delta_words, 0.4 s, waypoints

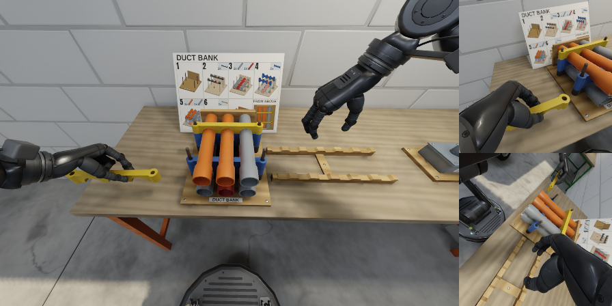R 248 249 294, 27 96 1, -96 27 1, 56, tips 15 11 125, 24 82 125, 6 82 125, -10 40 66, -22 39 60. L -282 345 228, 48 88 -1, -2 0 -100, 13, tips 15 -34 126, 20 -62 127, 5 -61 126, -10 -40 66, -21 -39 60. Base. Head 1 39. Camera 451, 0 75 66, 100 0 0

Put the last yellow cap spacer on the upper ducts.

R away 1t500500500i500500500m500500500r500500500l500500500 L right 97 up 82 away 16 tipaway 0 close 13t500484496i499507498m500510496r500500500l500500500 B500500500 E499499
